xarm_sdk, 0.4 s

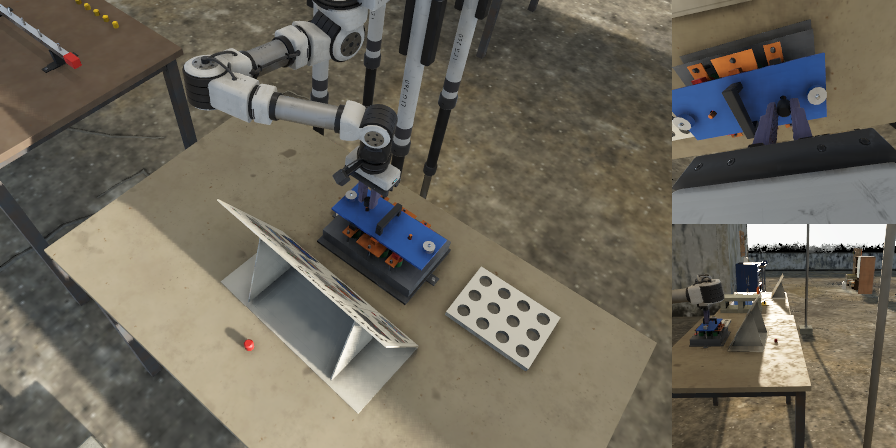R 476 293 933, 0 0 -100, 0 -100 0, 19. Base. Camera 1097 677 1839, -47 -35 -81, -64 77 3
arm.set_servo_cartesian([476.1, 293.1, 933.0, 179.7, 0.2, 0.3])
arm.set_gripper_position(144)
base.move(0.0, 0.0, 0.0)

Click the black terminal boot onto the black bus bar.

arm.set_servo_cartesian([475.7, 293.2, 929.0, 179.9, 0.2, 0.3])
arm.set_gripper_position(0)
base.move(0.1, 0.0, 0.0)
